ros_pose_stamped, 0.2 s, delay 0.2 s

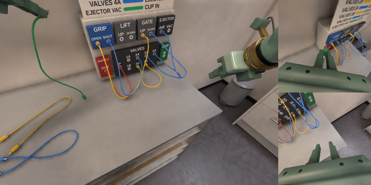R 497 -266 1050, 57 6 -82, 10 -100 0, 28. L 585 291 1209, 75 -21 -63, -27 -96 0, 12. Base. Head 0 46. Camera 183 0 1289, 69 0 -72, 0 -100 0
right_pose: {position: {x: 0.4967, y: -0.2658, z: 1.0498}, orientation: {x: -0.954, y: -0.047, z: -0.297, w: 0.015}}
right_gripper: {position: 0.0285}
left_pose: {position: {x: 0.5854, y: 0.2910, z: 1.2087}, orientation: {x: 0.893, y: -0.125, z: 0.429, w: 0.058}}
left_gripper: {position: 0.0120}
base: {forward: 0.0000, left: 0.0000, turn_left: 0.000}
head: {pan: 0.000, tilt: 0.803}

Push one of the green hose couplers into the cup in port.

right_pose: {position: {x: 0.4966, y: -0.2660, z: 1.0498}, orientation: {x: -0.953, y: -0.047, z: -0.297, w: 0.016}}
left_pose: {position: {x: 0.6081, y: 0.2410, z: 1.2090}, orientation: {x: 0.888, y: -0.157, z: 0.427, w: 0.073}}
left_gripper: {position: 0.0000}
base: {forward: -0.0045, left: 0.0069, turn_left: 0.067}
head: {pan: 0.000, tilt: 0.801}
